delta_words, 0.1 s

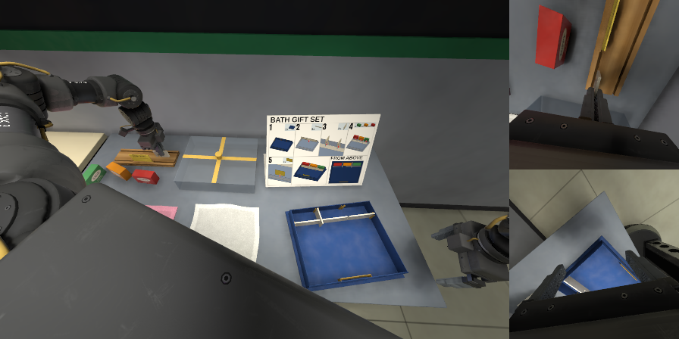R 488 517 87, 0 100 0, -42 0 -91, 110. L -406 593 522, 1 100 1, 2 -1 100, 3. Base. Head 25 54. Camera 683, 0 81 58, 100 0 0

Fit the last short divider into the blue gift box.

R right 0 L right 27 up 22 away 5 tipnear 1 ccw 8 close 3 B500500500
